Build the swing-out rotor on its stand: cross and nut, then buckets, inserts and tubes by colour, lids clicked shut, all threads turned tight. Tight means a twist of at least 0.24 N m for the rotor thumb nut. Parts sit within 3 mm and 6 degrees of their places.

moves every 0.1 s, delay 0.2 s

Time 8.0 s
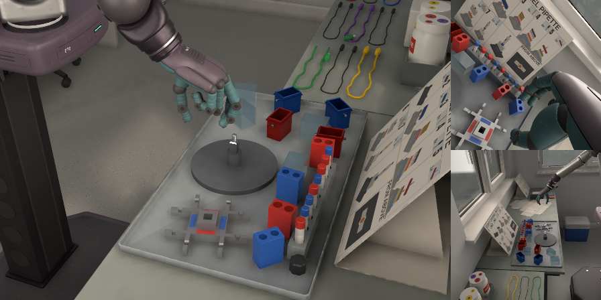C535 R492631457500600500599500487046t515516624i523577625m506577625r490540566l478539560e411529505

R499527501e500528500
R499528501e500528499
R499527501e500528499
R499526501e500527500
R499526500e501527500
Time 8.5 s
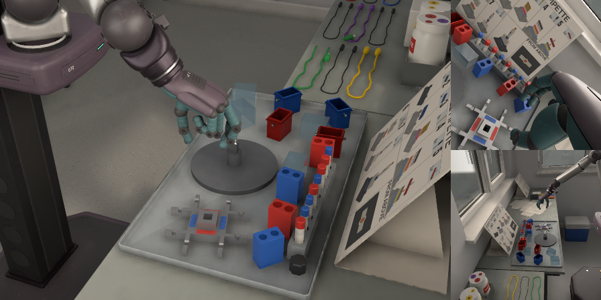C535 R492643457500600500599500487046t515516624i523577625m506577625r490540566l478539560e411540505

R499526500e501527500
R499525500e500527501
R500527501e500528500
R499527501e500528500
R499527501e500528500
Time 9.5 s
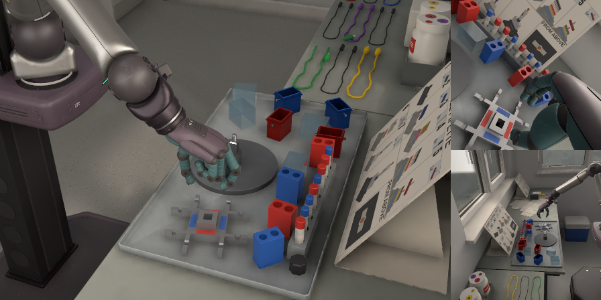C535 R492665458500600500599500487046t515516624i523577625m506577625r490540566l478539560e411563505

R499524500e500527502
R500519501e499524504
R500513501e500518503
R499508501e500511502
Re500505500
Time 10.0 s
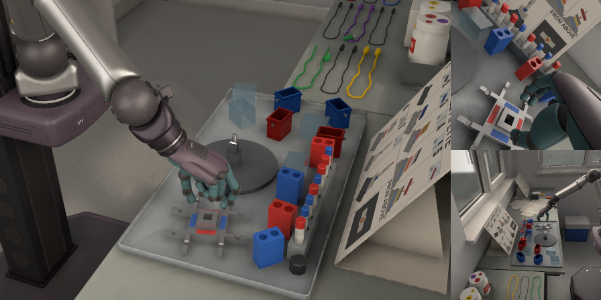C535 R492675457500600500599500487046t515516624i523577625m506577625r490540566l478539560e411573506

hold
hold
R499504501500499500500
R499508501
R499514501
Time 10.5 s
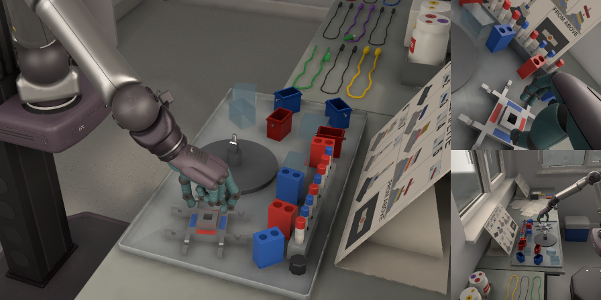C535 R492677457500600500599500487046t515516624i523577625m506577625r490540566l478539560e410574506

R499519501
R499519501
R499517501499500500500
hold
hold
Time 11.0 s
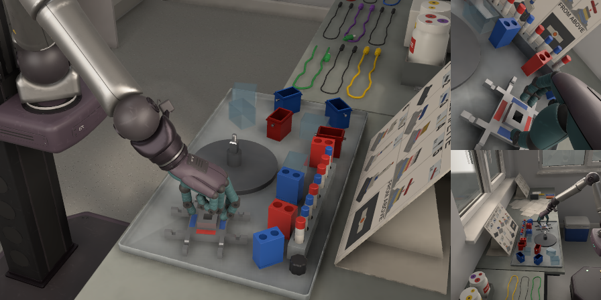C535 R492683458500600500599500488046t515516624i523577625m506577625r490540566l478539560e411577502

R500501500500500500500
hold
hold
hold
Rt500511500i500489500m500489500
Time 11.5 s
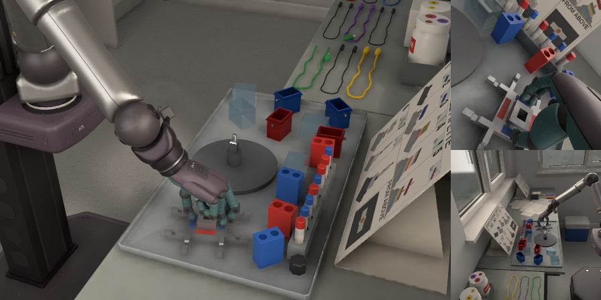C535 R492685457500600500599500488046t515516624i523577625m506577625r490540566l478539560e411578501

Rt500506500i500498500m500498500
Ri500497500m500497500
Ri500499500m500499500
Rt501509498i500493499m500494499r500500499l500500499
Rt501517496i499490498m500490497r500500497l501500497
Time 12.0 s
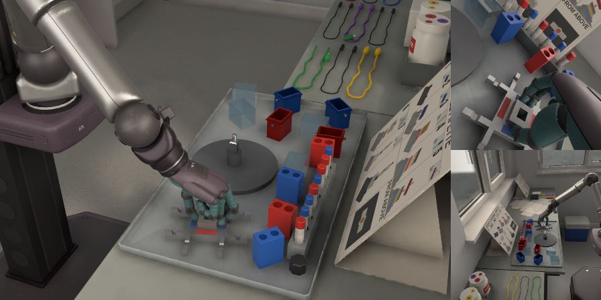C535 R492685457500600500599500488036t515522624i523573625m506572625r490540566l478539560e411578501

Rt502521495i499489498m500489497
Ri499490498r500500497
Rt501521495i499489498r500500497l501500498
Rl501500498
Rr500500497l500500498
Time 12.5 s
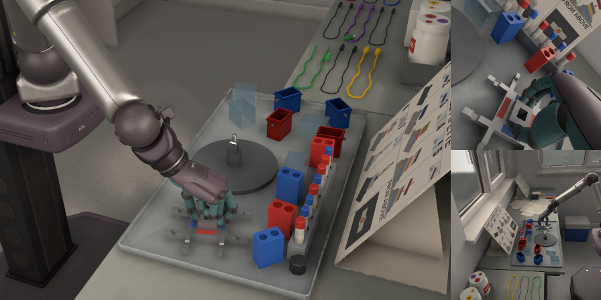C535 R492685457500600500599500488031t515524624i524570625m506570625r490540562l479539556e411578501

Rr500500497l500500498
R499496501
R499489501t502520494r500501497l500501498
R500478504500501500500
R502464509500503500500
R505457521500505500500r500501499l500501499
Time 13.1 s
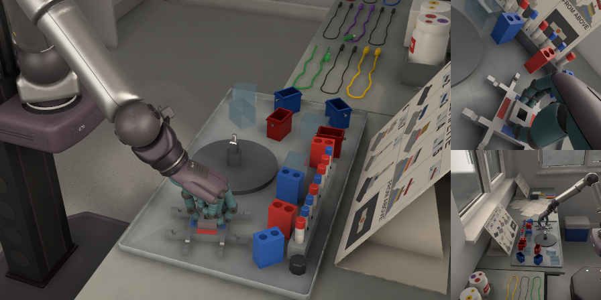C535 R492684458500600500599500488031t515524624i524570626m506570625r490540558l479540553e411576503

R508457534500506500500
R511464547499507500500
R513472555499507500500m499489496r499501499l500501499
R514478559500508500500
R514481561500508500500
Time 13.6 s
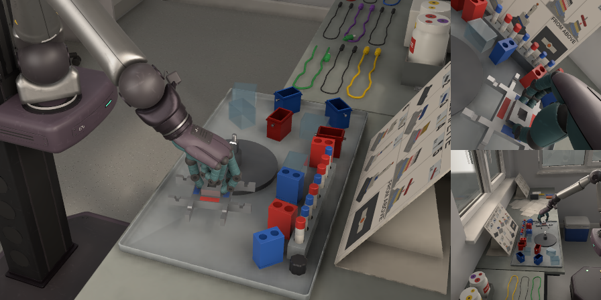C535 R495669469500600499598500481031t515524624i524570626m506570625r490541557l478541552e411567520

R514482561500507500500
R515483561500507500500
R514484556500507500500
R512487548500506500500
R508493536
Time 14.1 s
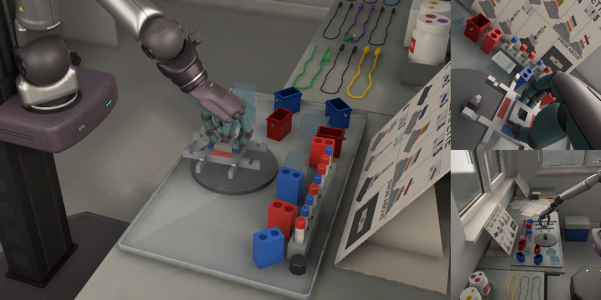C535 R501662494499600499596500471031t515524624i524570626m506570625r490542556l478542551e409563538

R505501523501503499500
R502505512
R500504505
R499501501500500500500
hold
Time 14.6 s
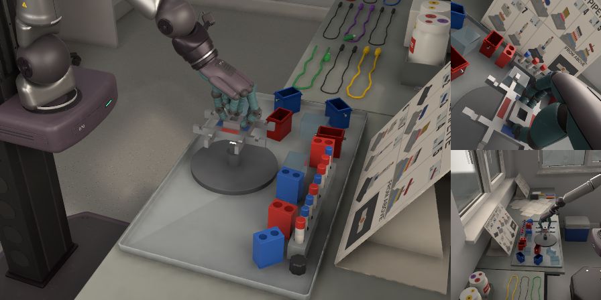C535 R505661506500600500594500466031t515524624i524570626m506570625r490542556l478542551e409562542

hold
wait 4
R498498499
hold
hold
R499498500
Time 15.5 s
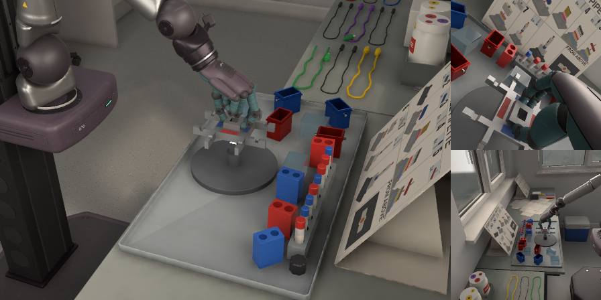C535 R505661506500600500594500466031t515524624i524570626m506570625r490542556l478542551e409562542

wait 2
R499499500
R498501500501500499500
R498504500
R498507500501500499500
R499510500
R499512500
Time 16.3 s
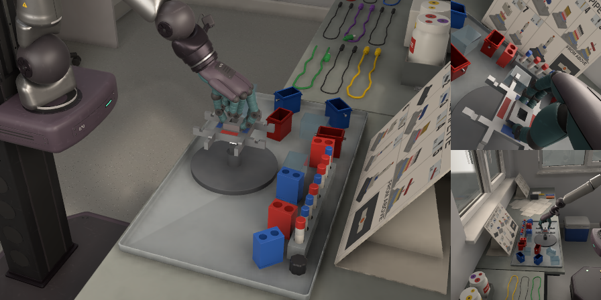C535 R504662506500600500594500466031t515524624i524570626m506570625r490542556l478542551e410562541

R499513500
R499513500
R499515500
R499516500
R498515500
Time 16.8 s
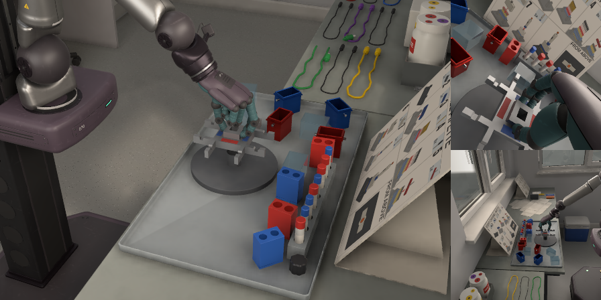C535 R505668506501600501594500466031t515524624i524570626m506570625r490542556l478542551e413563539

R498512500
R499507499
hold
hold
R499499500
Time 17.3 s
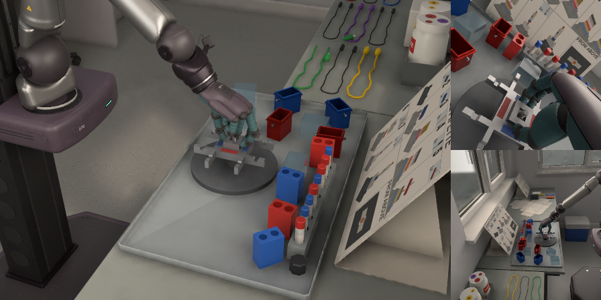C535 R504674506501600501594500466031t515524624i524570626m506570625r490542556l478542551e415564537

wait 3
R499500500t500515497i499492498m500492498r500501500
Rt500505499i500497499m500497499
Rt500499500i500501500m500501500r500499500
Rt500497500i500503500m500503500r500499500
Rt500495500i500505500m500505500
Rt500493500i500508500m500508500r500500503l500498503
Rt500495500i500505500m500505500r500499504l500499503
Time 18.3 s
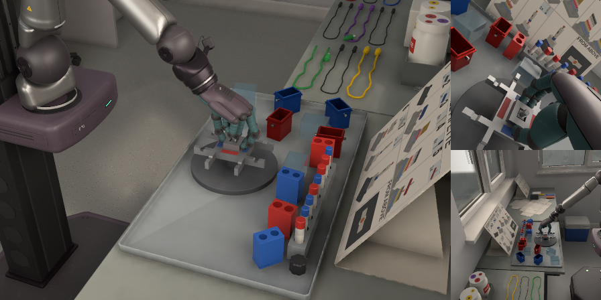C535 R504674506501600501594500466037t515520624i524572626m506572625r490541556l478542551e416564537

Rt500498500r500499507l501498506
Rl501500504
Rr500500503l500500503
R499498500r500500502l500500502
R499491499500499500500r500500502
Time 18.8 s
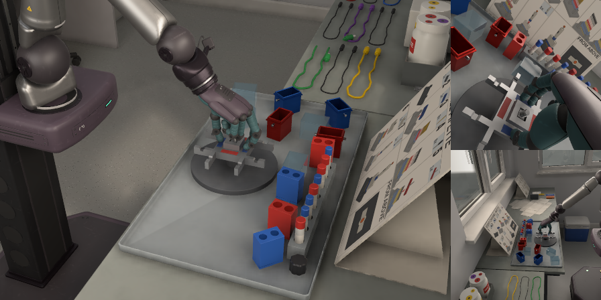C535 R504674506501600501594500466046t515516624i524578626m506578625r490540563l478540557e416564537

R500482496500498500500r500500502
R504476486500495499500r500500502l500500501
R509474474500492500500
R515480457500488500500l501499501
R521486444500486500500
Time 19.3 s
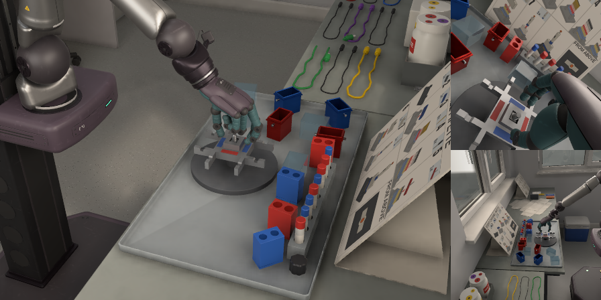C535 R506668502501600500595499470046t515516624i524578626m506578625r490540566l478540559e413564535

R524491435500485500500
R525492431500484500500
R525492430500484500500
R524493430500484499500
R525493431500484499500
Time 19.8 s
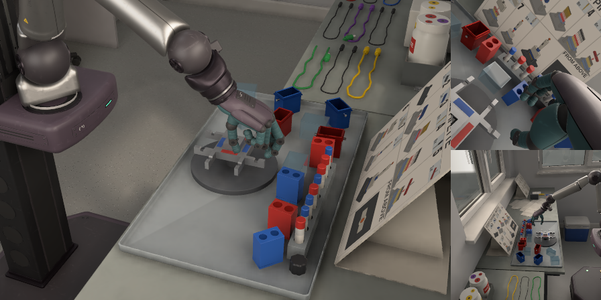C535 R515663477500600500600501491046t515516624i524578626m506578625r490540566l479539559e419572514

R525493431500484499500
R525493432499485500500
R524494434499485500500
R521502441499487500500
R519510448499489499500
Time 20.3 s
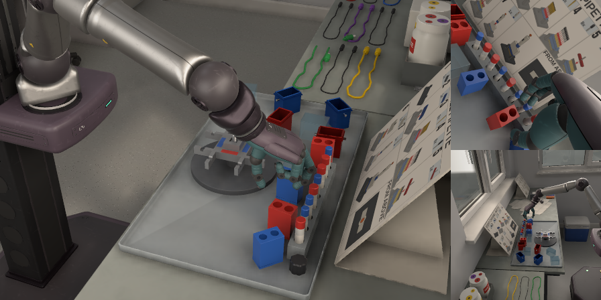C535 R525661449499600500599500514046t515516624i524578626m506578625r490540566l479539559e430591493

R514523458499492499500
R510538470
R506546481
R502544491
R500532497
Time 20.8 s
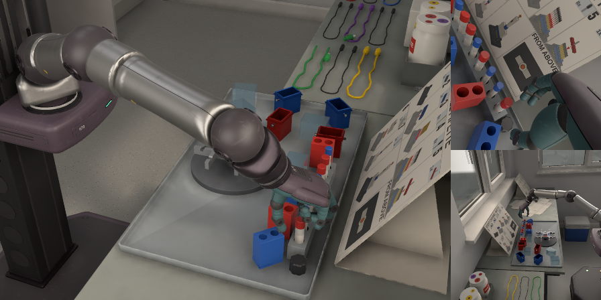C535 R531672432500600500597500525046t515516624i524578626m506578625r490540566l479539559e442616483

R499517500
R499506501500500500500
R500501501
hold
hold
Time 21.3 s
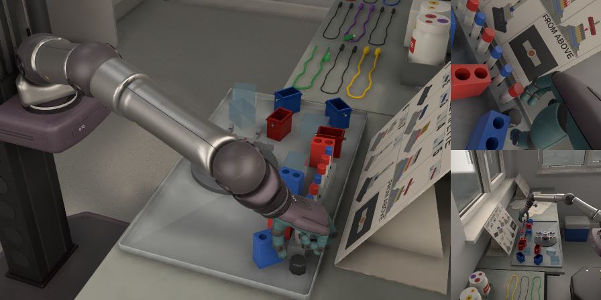C535 R531680431500600500597500525046t515516624i524578626m506578625r490540566l479539559e442620481

R499505501t500504500i500496500m501496500
R499511501t500505500i500497500m500497500r500500499
R499517501t500504500i500496500m500496500r500500499
R499517501t500507499i500496499m500497499
R499512501t500499500i500499500m500499500r500500501
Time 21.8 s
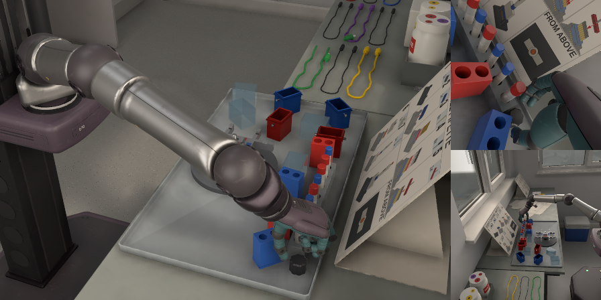C535 R532683431500600500597500525039t515520624i524574626m506574625r490540566l479539559e443621481

R499506500t500499500r500500501
hold
hold
hold
hold
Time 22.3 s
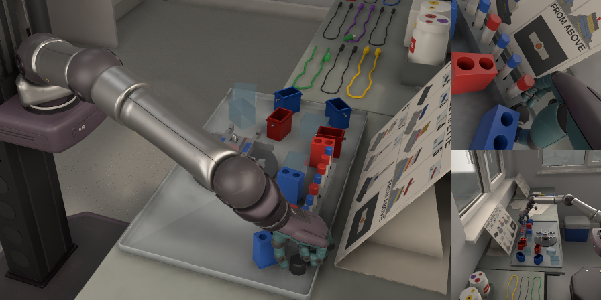C535 R532687431500600500597500525038t515520624i524573626m506573625r490540566l479539559e442622480

hold
R499499502
R499499503
hold
R500498502
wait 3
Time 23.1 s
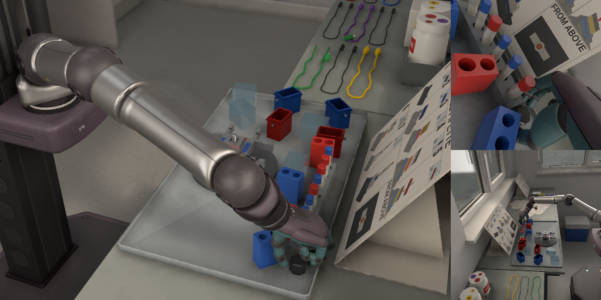C535 R532686431500600500597500525038t515520624i524573626m506573625r490540566l479539559e442621481

Rt500504500i500494500m500495500
hold
Rt500504500i500494500m500495500
Rt500504500i500495500m500495500
Ri500499500m500496500
Rt500500501
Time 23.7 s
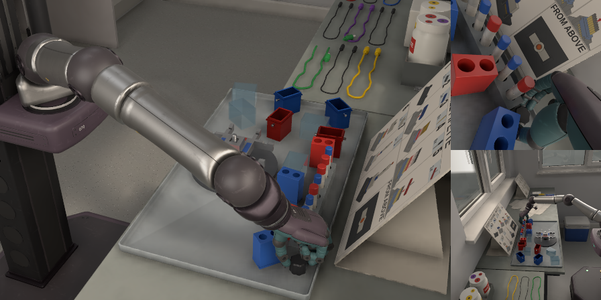C535 R532686431500600500597500525028t515525624i524568626m506568625r490540566l479539559e442621481

Rt500504499i500496499m500498499r500500499
Rt500509498i499493498m500496498r500500497l500500498
Rt501510497
Ri499493498m500495498r500500497l501500497
R498498501t500509498m500494498r500500497
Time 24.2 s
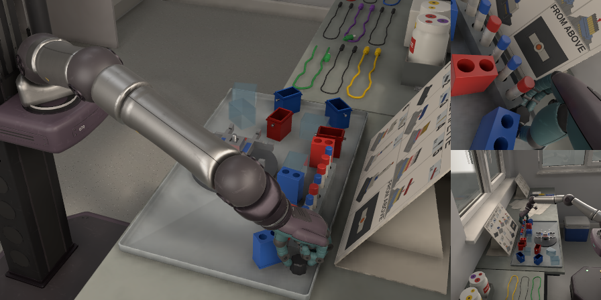C535 R532686431500600500597500525025t516527624i524566625m506567625r490540564l479539558e442621481

R498490500t500508498m500495498r500500497l501501497
R498479500t500509498i499493498m500494498r500500497
R498461500t500511497i499492498r500500497l500500498
R497446501500499500500m500493497l500500498
R491439504500494500500t500509498i500494499m500494498r500501497l500500498
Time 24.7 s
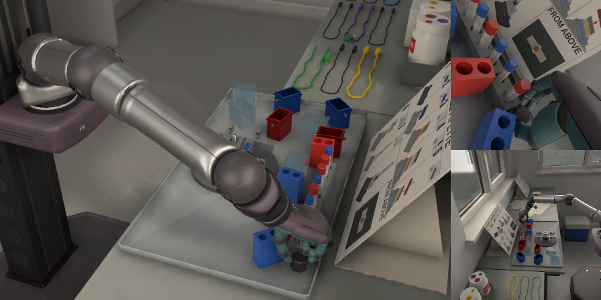C535 R532681431500600500597500525024t515527624i523566625m506566625r490540560l479540554e442620481

R482440510500488500500t501507498i500496499m500496498l500501498
R467452520500482500500m500496499
R455464531500478500500t501508498r499501499l500501499
R453477544500476500500t501510498i499496499l500501499
R459486556500475500500t501511498i499495499m500495498r500501499
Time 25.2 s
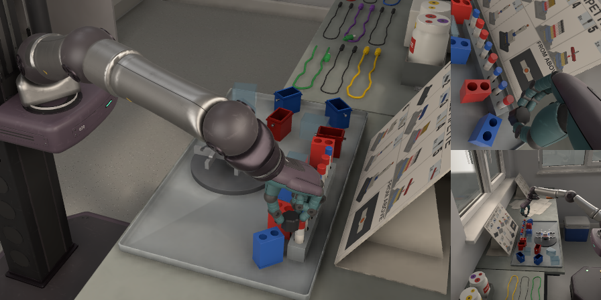C535 R523660436500600500591500541025t515526624i524565625m506566625r490541557l479541552e437608483

R470493565500475500500t501513497i499494498m499494497r500501499
R479498571501475501500r500502499
R485500574501474501500t501513497i499493498m500493498
R487501574501474501500
R487500574501475500500
